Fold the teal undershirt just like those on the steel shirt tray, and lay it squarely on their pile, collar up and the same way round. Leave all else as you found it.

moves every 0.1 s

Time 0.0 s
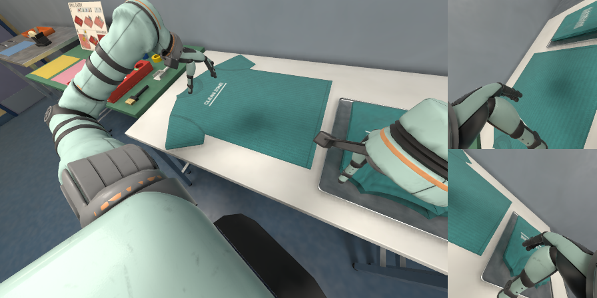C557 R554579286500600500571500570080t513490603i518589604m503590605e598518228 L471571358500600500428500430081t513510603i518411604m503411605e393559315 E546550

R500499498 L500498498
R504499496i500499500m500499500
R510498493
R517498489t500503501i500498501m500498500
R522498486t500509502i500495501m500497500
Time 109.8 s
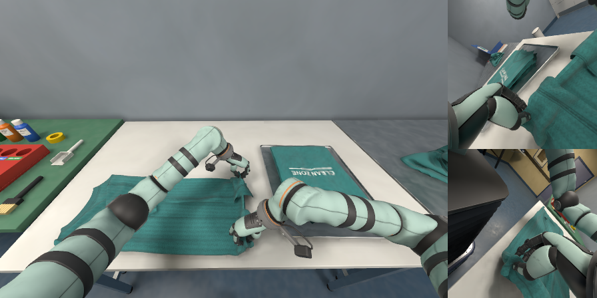C541 R511615288504600500400504501003t513533603i521547604m503551604e604584276 L512615342504600500400504500000t512465603i516451605m503453604e440590292 E500530

R481475500500500498500m500490496e479488523 L481475500499500498500
R480476500500500497500t503527486 L480475499500500497500
R479477500500500496500i495484493m501489496 L479476499500500496500
R478477499500499496500 L478478500500500496500
R478478499500500497500 L478479500500500496500
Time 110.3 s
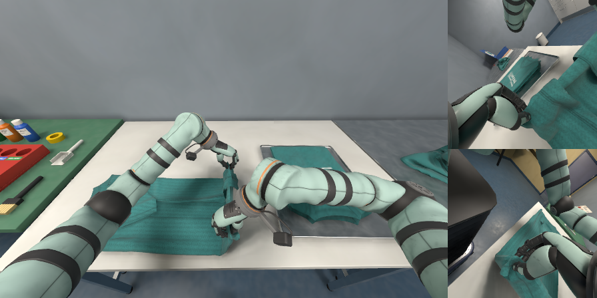C541 R500603288511599500401511500003t513533603i521546604m504551605e590574290 L501603343511599501401511500000t512465603i516451605m503453604e430587293 E500530

R477479500500500497500t504528485 L477479500499500496500t505474486
R477479500500500497500m500489495 L477479500499500497500
R477480500500500497500i496484492 L477480500500500497500
R477480499500500498500 L477480499500500497500
R477480499501500498500 L476480499500501497500t505474485
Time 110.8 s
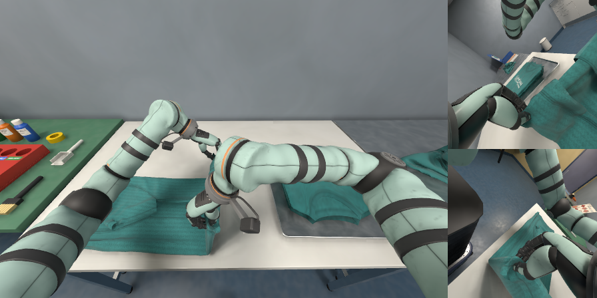C541 R487592289517599500401517500003t512533603i518547604m504551605e575562299 L488592343517599500401517500000t512464603i516451605m503453605e420583292 E500530

R477481500501500498500e472484507 L477481500
R479483500500500498500e474487505 L479483500500500498500
R483485500500500498500e479488503 L482485499
R487487499 L487487499499500498500i501521490
R490490499 L491490499
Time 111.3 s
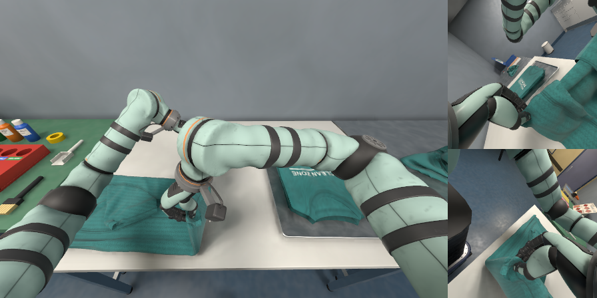C541 R477584289520598500402520500003t511533603i518546604m504551605e562553302 L478584344521598500402521500000t512464603i516451605m503453605e413580292 E500530

R495495499500500500500 L496495499
R500498499
hold
hold
hold
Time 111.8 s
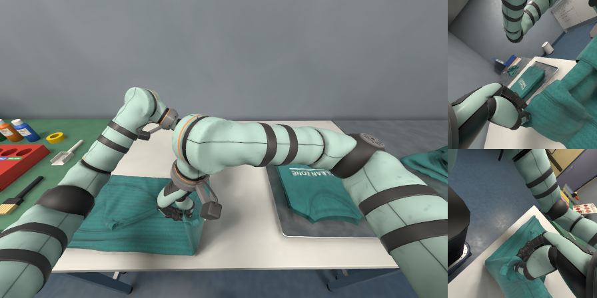C541 R477584289520598500402520500003t511533603i518546604m504551605e560552302 L477584344521598499402521500000t513464603i517451605m503453605e412579292 E500530

hold
hold
R501499499 L502498499
hold
hold
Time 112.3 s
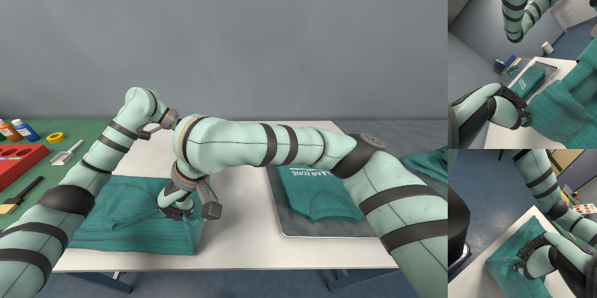C541 R477584289520598500402520500003t511533603i518546604m504551605e561552302 L478584344521598499402521500000t513464603i517451605m503453605e412579292 E500530

hold
hold
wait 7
B500503500
B501512500
B501524500
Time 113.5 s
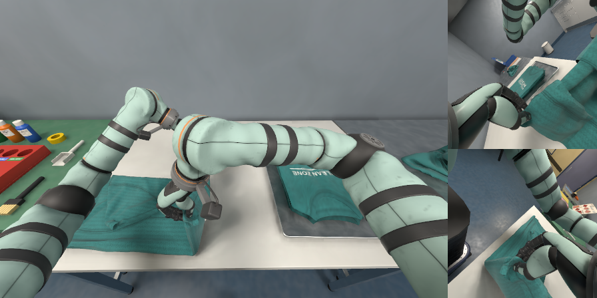C541 R476584289520598500402520500003t511533603i518546604m504551605e559552302 L477583344520598500402520500000t513464603i517451605m503453605e410579292 E500530

B501535499
B502545499
B503553500
R499499499 B503559500
B502561499
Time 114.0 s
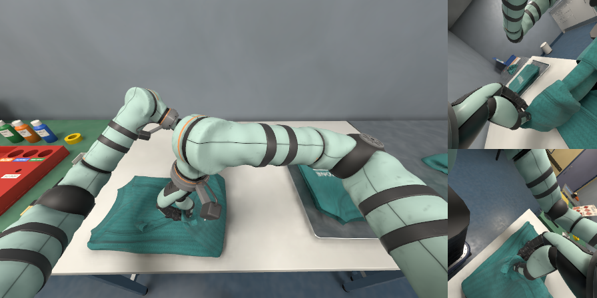C541 R477584289520598500402520500003t511533603i518546604m504551605e560552302 L478584344521598499402521500000t513464603i517451605m503453605e412579292 E500530

B502561499
B503558500
B502552500
B502544500
B502535500
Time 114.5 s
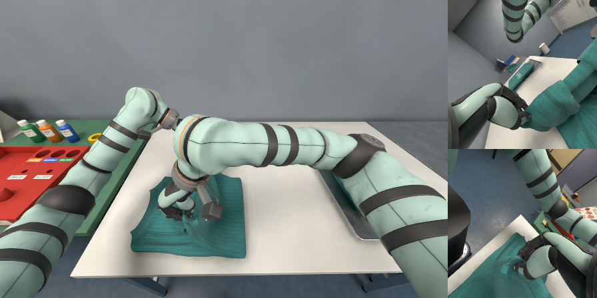C541 R477584289521598500402521500003t511533603i518546604m504551605e563552302 L479584344521598499402521500000t513464603i517451605m503453605e414579292 E500530

B501523500
B500511500
hold
hold
hold
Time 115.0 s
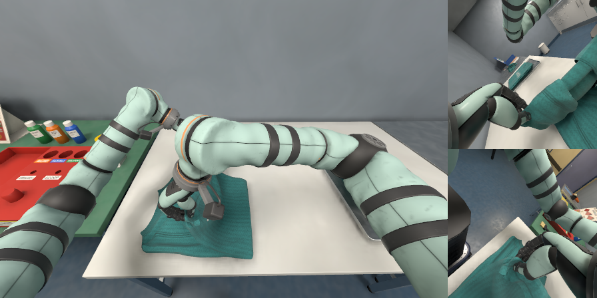C541 R477584289520598500402520500003t511533603i518546604m504551605e561552302 L478583344521598500402521500000t513464603i517451605m503453605e412579292 E500530

hold
hold
hold
hold
hold
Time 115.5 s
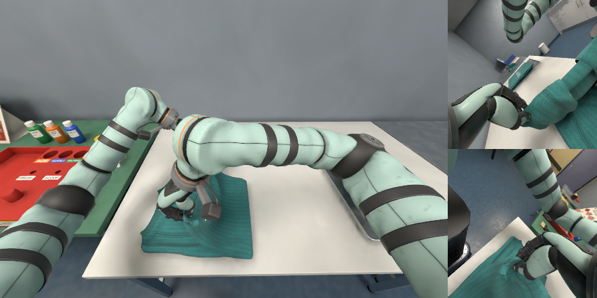C541 R477584289521598500402521500003t511533603i518546604m504551605e561552302 L478584344521598499402521500000t513464603i517451605m503453605e413579292 E500530

hold
hold
R497502499500500499500 L497502499500500499500
R494506499500500498500 L493505499500500498500
R490509499500500498500 L489509499500500497500
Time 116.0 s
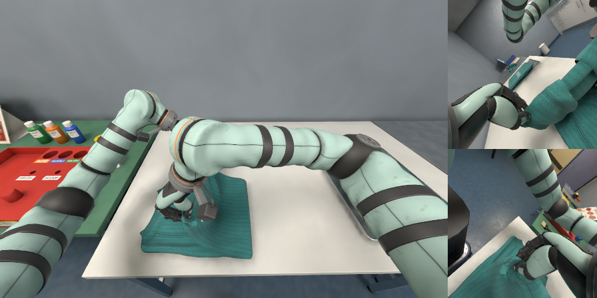C541 R475585289522598500402522500003t511533603i518546604m504551605e559553302 L476585344522597499403522500000t513464603i517451605m503453605e411580291 E500530

R487511499500500497500 L487512499500500496500
R486514499501500496500m500489495 L485515499501500495500
R485517499501500496500 L483517499501500495500
R485519499500500496500 L483519499500500495500
R486520500501500495500 L484520500500500494500
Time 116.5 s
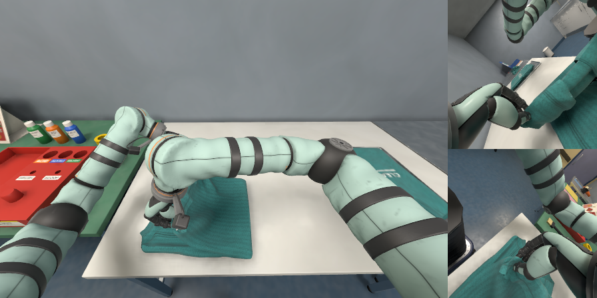C541 R467595289529596499404529500003t511533604i518546604m503551605e548556301 L468595344531595500405531500000t513464603i517451605m503453605e407588285 E500530

R487521500501500496500 L486521500500499494500
R488521499500499496500 L488522499500499495500
R489521499500499497500 L489522499500500496500
R490522499501500497500 L490522499500501497500
R491523498501500497500e486517494 L491523499500500497500
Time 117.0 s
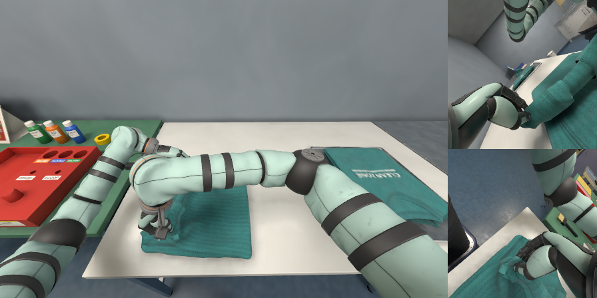C541 R461608290537593500407537500003t511533604i518546604m503550605e538561299 L461608344541591500409541500000t513464603i517451605m503452605e406596279 E500530

R492523498501500498500 L492523499500500496500t504474486
R493520499501500498500 L493520499500500497500
R495517499500500498500 L495518499500500498500
R497514499500500499500 L497514499501500498500m501510495
R498509498500500499500 L499509499
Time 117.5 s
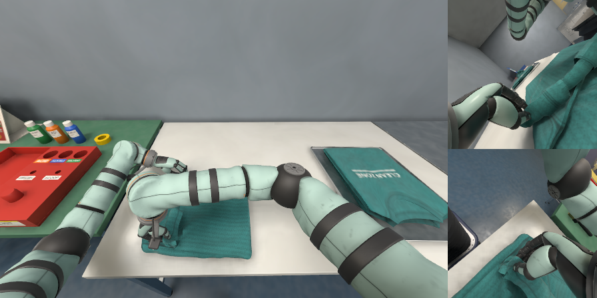C541 R457619290542591500409542500003t511533604i518546604m503550605e533568296 L457619344546589500411546500000t513464603i517450605m502452605e408601276 E500530

R500504499 L500504499t504474485
L501500499500500500500m502510495
hold
hold
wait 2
R501499500 Lt504474486i499521490
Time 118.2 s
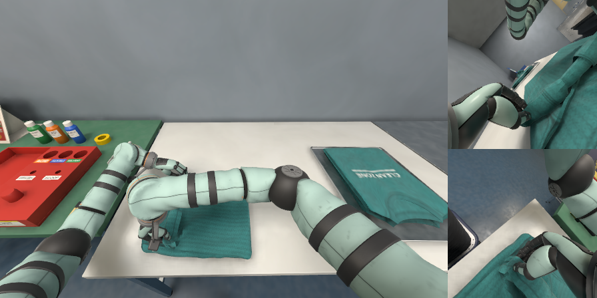C541 R457621290542591500409542500003t511533604i518546604m503550605e532569296 L457621345546589500411546500000t513464603i517450605m504452605e408601276 E500530

Rt504521490i499489495m501492497 Lt503481491i499516493m500507497
R501498500500500501500t502505497i499499499m500499499 L501498499500500501500t500498499i500505498m500500499
R501498500501500503500t501496500i500505501m500501500 L501498499500500504500t500506501i501500500m500498500
R501497499501500505500t501490501i500510501m500506500 L501497498500500506500t500514501i502493500m500492500
R501497499500500506500t501492502i500507502m500503501 L500497498500499506500t500509501i501497500m500496500
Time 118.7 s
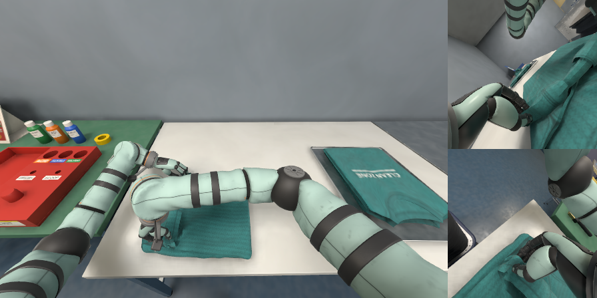C541 R456621290538592501408538500011t512528604i518551605m503553605e534570296 L457621344542591500409542500009t513470604i518449605m503449605e407601276 E500530

R499498499500500507500t501490501i500508501m500506500 L498497499500499507500t500510500i500494500m500494500
R495498499500500508500t500495500i500504500 L495497499500500509500i500495500m500495500
R491498499500500508500t500498500m500503500 L492498499500501509500
R488499499500500508500 L488499499500500509500t500501500
R485500499500500508500 L485499499500500508500
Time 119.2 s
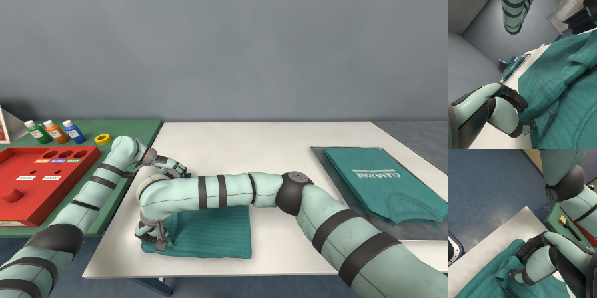C541 R452620290525597500403525500025t513520605i518558605m503559605e536574296 L452621344527596500404527500025t513480604i518442605m503442605e404597277 E500530

R484500499500500507500 L483498499500500507500
R483499499500500505500 L482498499500500506500
R483498499500500505500 L483498498500500505500
R484497499500500505500 L484497498500500505500e497496501
R485496498500500504500t500498500i500502500m500502500 L485496499500500505500t500502500i499498500m500498500
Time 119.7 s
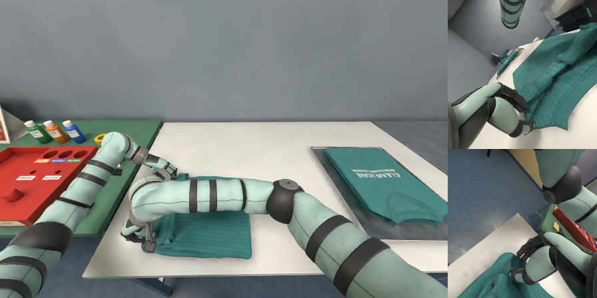C541 R442621290515599500401515499025t513520605i518558605m503559605e531577293 L442621344516599500401516500025t513480604i518442605m503441605e400594277 E500530

R488491499501500504500 L488491499500500505500
R491485499501500505500 L491485499500500505500t500503500i500497500m500497500
R495479499500500505500t500497500i500503500m500503500 L495478499500500505500t500503500i500497500m500497500
R500474499500500504500i500502500m500502500 L500473499500500504500t500503500
R507471499500500504500t500495500i500504500m500504500 L507471499500500504500t500504500i500497500m500497500
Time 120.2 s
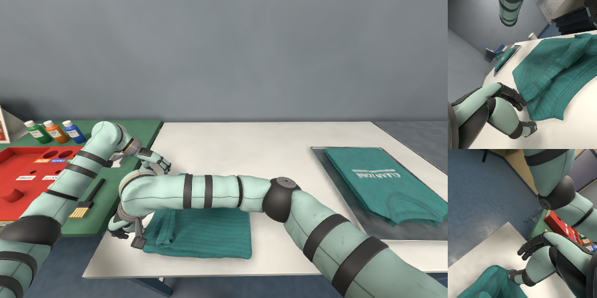C541 R437612290507600500400507500032t513517605i518562605m503562605e530575293 L437612344508600500400508499033t513483604i518438605m503438605e397588278 E500530

R511471499500500505500t500498500i500501500m500501500 L512471499500500505500
R514477499500500504500t500495500i500505500m500505500 L514476499500500505500t500505500i500496500m500495500
R514483499500500503500 L514483499500500504500
R509491499500500502500 L508490499
hold
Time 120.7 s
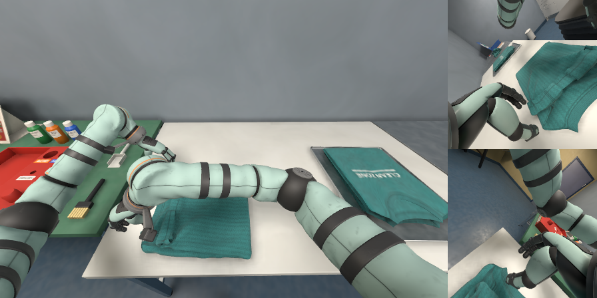C541 R442602290500600500400500500043t512512605i518567605m503568605e537572297 L442602345500600500400500499043t512489604i518433605m503432605e397581282 E500530

Li500499500
hold
R502498500t500502500i500497500m500497500 L503498498t500497500i500502500m500503500
R507499506t501506499m500498499 L508500495t500495500i500503500m500501500
R514501511t500504500i500498500m500498500 L514503492t501488499i500507499m500503499
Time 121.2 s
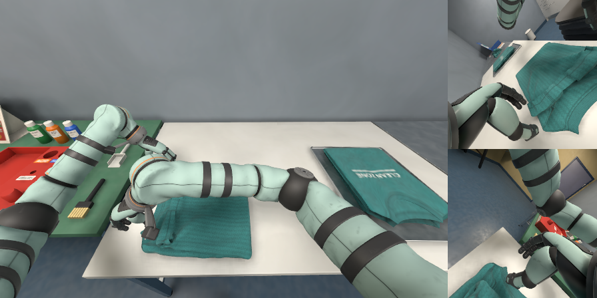C541 R443602292500600500400500500039t513514605i518566605m503566605e538572297 L444602344500600500400500499040t512487604i518434605m503434605e397582282 E500530

R523504507t500501500 L524506494t500497500i500504500m500504500
R531509502t500508499i500494500m500496500e529514501 L532509497t500496500i500504500m500503500
R537513500t500501500i500498500m500498500e534518499 L537512499t501487497i500509498m500506499
R538517499t500504500i500495500m500495500 L537516499t500498500i500504500m500503500
R533521498t500503500i500495500m500495500 L532520499t500499501i500503501m500504501
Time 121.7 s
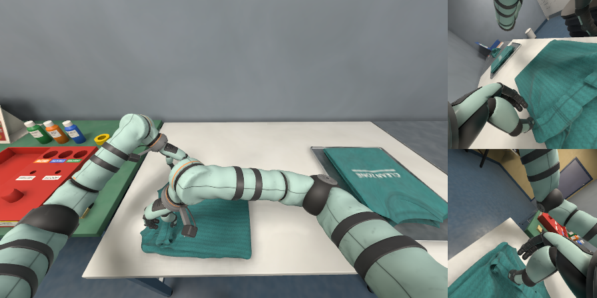C541 R460608294499600501400499500030t513519604i518561605m503563605e555579297 L460609342500600500400500499020t513474603i518444604m503440604e405587284 E500530

R525523499m500495500 L525522499t499502502i500501501m500503501e521517501
R516523499t500503500i500495500m500495500 L516523499t500499501i500504500m500504500
R509522499t500503500i500495500m500495500 L509521499t500497500i500504500m500505500
R503519498t500503500i500495500m500495500 L503518498t500496500i500503500m500505500
R499515499t500503500m500496500 L498514499t500498500m500501500
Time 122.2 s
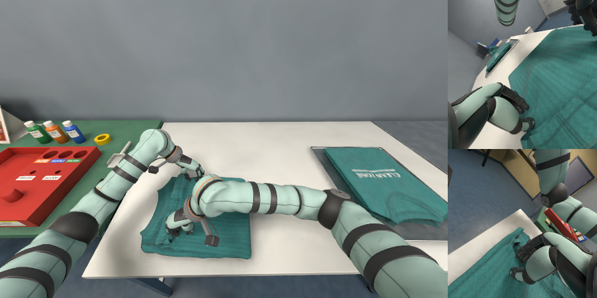C541 R468621294500600500400500500017t513524604i518553605m503554605e563588293 L468622342500600500400500499015t513475604i518448605m503446605e412595283 E500530

R494508499t500501500m500499500 L494508499t501491497i500506498m500502499
R490503499t500508498i500494498m500497499 L491503499t501484494i500511496m500505498
R488500499t501516495i499489496m500494498 L487500499t501485494i499510496
R486499498t501516494i499489496 L485498499t501491497i499506498
R485498499t501510496i500494498 L485498498t501497499i500503499
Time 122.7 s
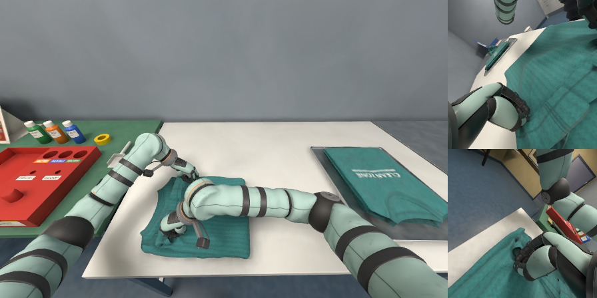C541 R462624294500600500400500500000t513536601i517544603m503548604e557589293 L462624343500600500400500499000t513462601i517455603m503451603e409596281 E500530

R485497499t501503500i500498500 L485497498t501498500i500503500
R485496499t501499501i500499500 L485496499t500501501i500501500m500499501
R485496499t500490503i500507502m500505502 L485496499t500503501
R485496499 L485496499t500503502i500500501
R485496499i500506501 L485496499t500503502i500499501
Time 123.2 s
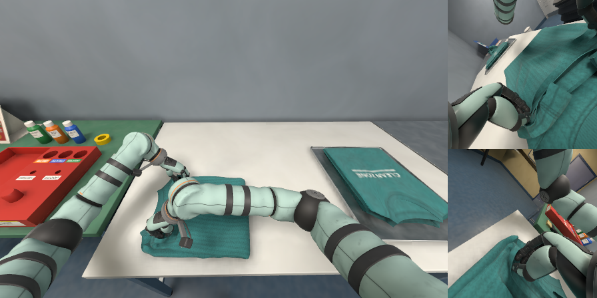C541 R453623294500600500400500500007t513530603i517549605m503550605e549587293 L454623342500600500400500499001t513465602i517454604m503450604e404594279 E500530

R486496499i500503501 L486496499t500503502
R486496499t500499501 L485497499
R486496499 L485497499
R486497499 L485497499m500500501
R485498498 L486497499
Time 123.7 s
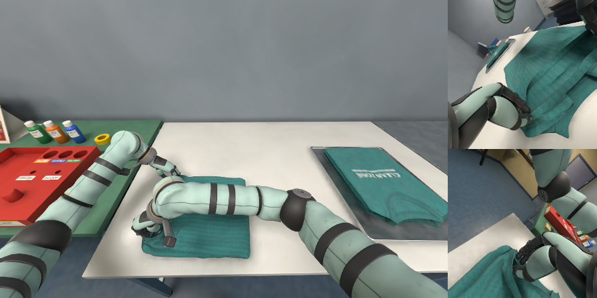C541 R444622294500600500400500500012t513527605i517552606m503552605e540586292 L445622342500600500400500499004t513468604i517454605m503450605e400593277 E500530

R485498498 L486497499t500504500i501495500m500499500
R487496499 L486496499t500505500i501495501e498499499
R488493499 L488494499t500504500i500496501m500499500
R491488499 L491488498
R495482499t500498500i500502500m500502500 L494481499t500503500i500497500m500497500
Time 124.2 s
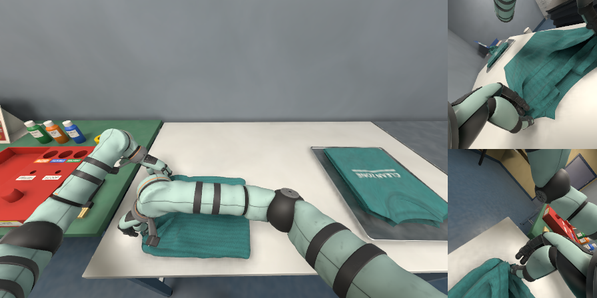C541 R437619294500600500400500500012t513527605i517552606m503552605e533583291 L438620342500600500400500499011t513473604i518449606m503449605e397591276 E500530

R499475499 L500475499
R504470499m500502500 L505470499
R510470499t500497500i500503500m500503500 L510469499t500503500i500497500m500497500
R514472499t500498500i500501500m500502500 L514472499
R514477499t500496500i500504500m500504500e510493505 L514477499t500504500i500496500m500496500
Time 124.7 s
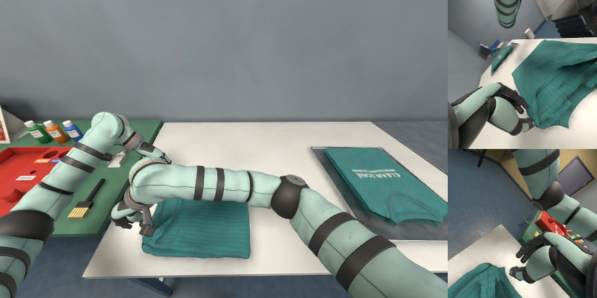C541 R440605294500600500400500500019t513523605i517555606m503555605e535575295 L441605343500600500400500499019t512477604i518445605m503445605e395583280 E500530

R512484499 L511484499
R507491499m500503500 L506491498
hold
L501498499
Rt500499500
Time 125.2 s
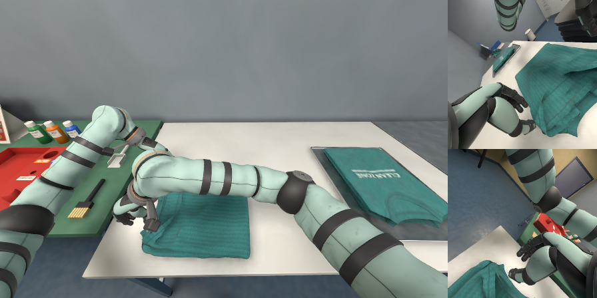C541 R443601294500600500400500500025t513521605i518558606m503559605e537573296 L443602342500600500400500499025t512479604i518442605m503442605e396581281 E500530

R502499499t500503500i500497500m500497500 Lt500501500i500499500m500499500
R507499503t500505499i500496499m500499499 L502497501500498500500
R513501507t501511497i500493498m500497499 L502496502500496500500t500502500i500498500m500498500
R520504514t500503500i500497500m500496500 L502495504501494499500
R526507519t500505499i500496499m500498500 L502493506501491498500t500503500i500498500m500498500
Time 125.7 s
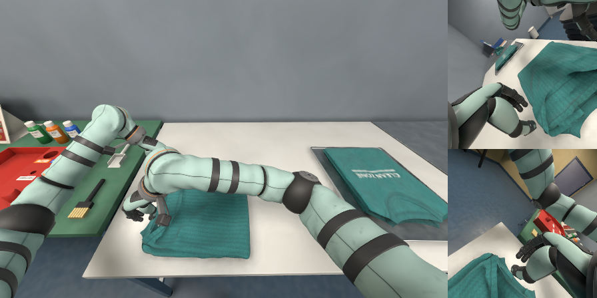C541 R448602298500600500400500500013t513528603i517553605m503555605e542575297 L444601344501600501400501494028t512481604i518440605m503440605e396581281 E500530

R529510524t499497502i500501501m500500501 L503492507501489498500
R530513528t500499500i500501500m501500500 L503492508501488498500t500503500i500498500m500498500
R529515529t501510497i500494498m500496499 L503491508501488498500
R526517529t500501500i500499500m500498500 L502491508501488498500t501502500i500498500m500497500e503504501
R522518525t500503500i500499500m500499500 L502491508502488497500i500498500
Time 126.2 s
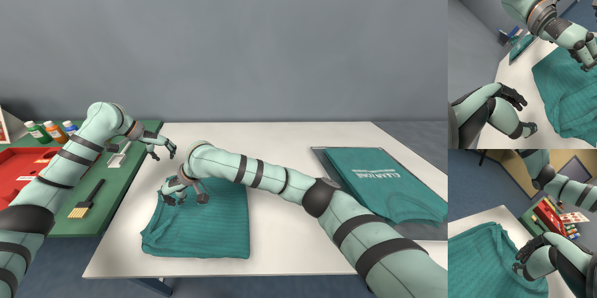C541 R463611313500600500400500499006t513532603i517549604m503552605e555581296 L445597349505600502404505471034t512484604i518437606m503437605e396582281 E500530

R518519521t501509497i500494499m500497499 L503492508502488497500t500502500i500497500m500498500
R512519516t500499500i500501500m500499500 L503491508501488498500t500502500m500498500
R508519511t499494501i500503501 L503491507501488498500t500503500i500498500m500498500
R504517506m500500501 L503491508501488498500
R499515502 L503491508501488498500t500503500i500498500m500498500
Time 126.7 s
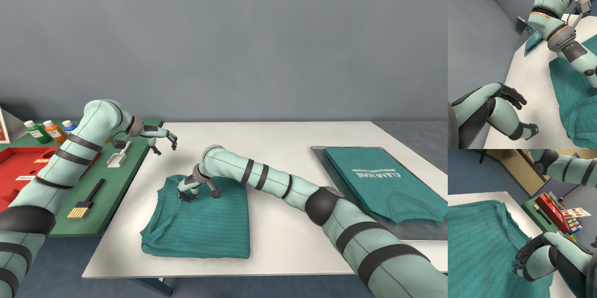C541 R469622322500600500400500500009t513529604i518551605m503551605e558586294 L446592354508599506414510450040t513487604i518434606m503434605e396581281 E500530

R495509500t500498501 L503492507501489498500
R491503498 L502493506501490498500i500498500
R488500498 L502494504501493498500
R486499499 L502496502501495499500
R485498499 L502497501501497500500
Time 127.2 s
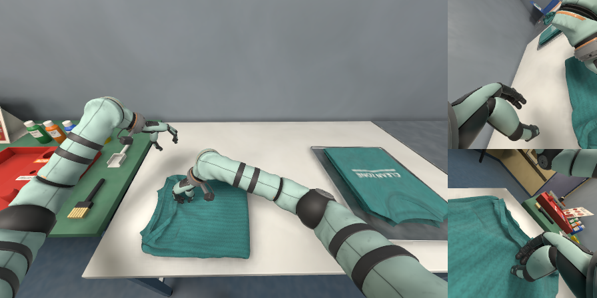C541 R463625322500600500400500500011t512527605i518551605m503551605e552587293 L447590358511599509424514437044t513489604i518432606m503433605e396581281 E500530

R484497499
R484497499
R484497499
R484497498
R485497498
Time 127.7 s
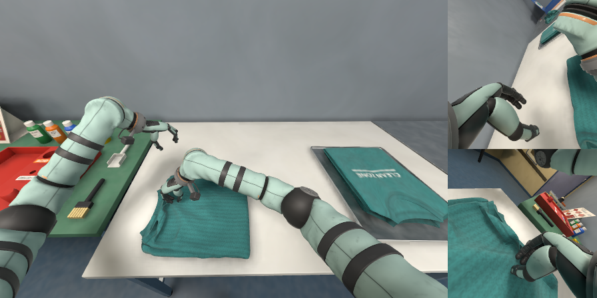C541 R454624322500600500400500500011t512527605i518551605m503551605e543585293 L447590358510599509424514436044t513489604i518432606m503433605e396581281 E500530

R485497499
R485497499
R485498499
R485498499
R486497498
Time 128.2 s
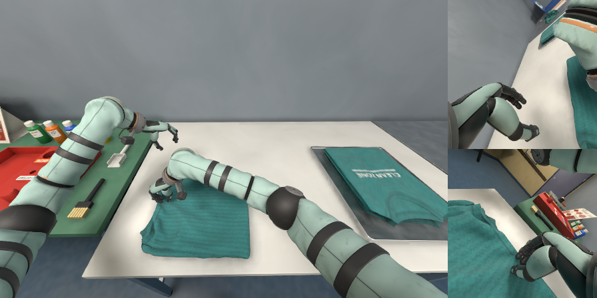C541 R445624322500600500400500499011t512527605i518551605m503551605e533582291 L447590358510599509424514436044t513489604i518432606m503433605e396581281 E500530

R488495498
R490491499e489486501
R493486499t500499500i500501500m500502500e493481504
R498479498e498484505
R503474497t500497500i500502500m500503500
